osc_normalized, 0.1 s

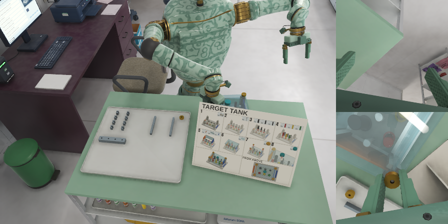R 509 -105 113, 0 0 -100, 91 41 0, 23. L 428 378 231, 38 0 -92, 0 100 0, 110. Base. Camera 1312 -477 1056, -67 13 -73, 28 96 -8

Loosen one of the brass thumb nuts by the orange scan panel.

[0.002, -0.002, 0.002, 0.000, 0.001, 0.076, 0.99, 0.000, 0.000, 0.000, 0.000, 0.000, 0.000, -1.00, 0.000, 0.000, 0.000]
